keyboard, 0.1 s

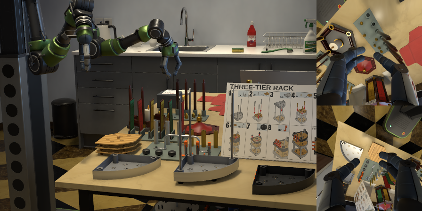R -275 279 1880, 0 100 0, -22 0 98, 45, tips 0 -31 145, 12 31 147, -12 31 147. L 56 406 2455, 4 100 3, 85 -5 52, 19, tips 0 19 145, 12 -18 147, -12 -18 147. Base. Camera 639, -1 22 97, 100 2 0

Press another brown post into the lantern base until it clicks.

L> d7 f3 w13
